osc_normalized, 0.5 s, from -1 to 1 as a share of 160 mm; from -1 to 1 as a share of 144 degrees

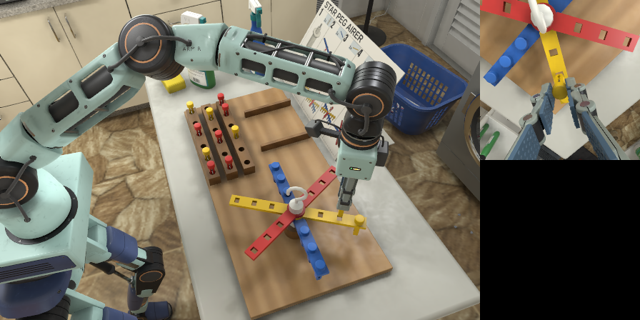R 662 -103 190, 0 1 -100, 42 91 1, 19. Base. Camera 419 -509 843, 6 65 -76, 98 -18 -8

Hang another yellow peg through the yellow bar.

[0.001, 0.002, -0.102, 0.000, 0.000, 0.000, 1.00, 0.000, 0.000, 0.000]
